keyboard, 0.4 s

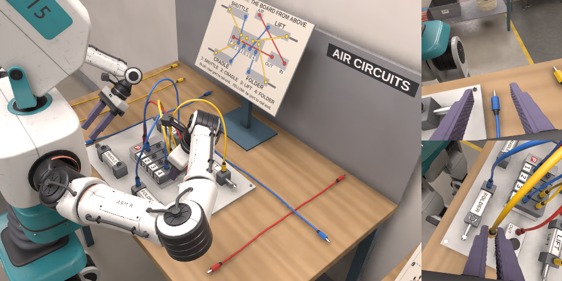R -97 821 848, -32 89 32, 57 -9 82, 13. L -439 953 1200, -64 63 -45, -57 1 82, 62. Base. Camera 1000, 0 64 77, 100 0 0

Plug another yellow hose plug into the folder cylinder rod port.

R> a45 f57 s11 e5 j7 x11
